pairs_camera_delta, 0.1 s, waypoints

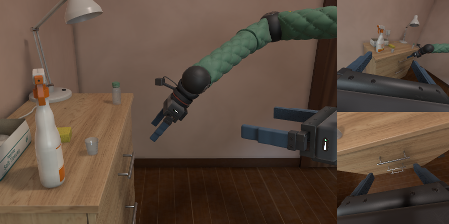R -43 56 1105, -61 74 28, 0 -35 94, 110. L 160 16 558, -77 -13 62, 63 -23 74, 110. Camera 637, 0 -94 -35

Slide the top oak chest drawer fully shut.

done
